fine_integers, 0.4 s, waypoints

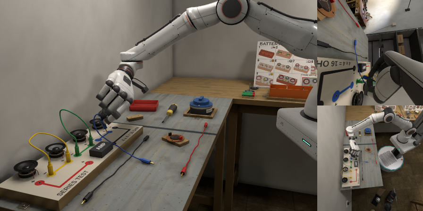R 796 -54 898, 63 36 -69, -37 92 13, 0, tips 24 51 155, 26 78 157, 9 64 89, -15 61 79, -32 59 72. Base. Camera 641 865 1232, -4 -96 -29, -100 4 -2
79648,-5362,89840,-3845,23215,3481,0,2418,5109,15475,2602,7802,15687,908,6366,8892,-1455,6112,7930,-3153,5943,7233,0,0,0

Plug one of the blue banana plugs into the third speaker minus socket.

83117,-6648,88168,-4133,22579,3075,0,2538,6010,15068,2775,6904,15188,904,6371,8887,-1507,6089,7928,-3093,5936,7246,-1,-4,0
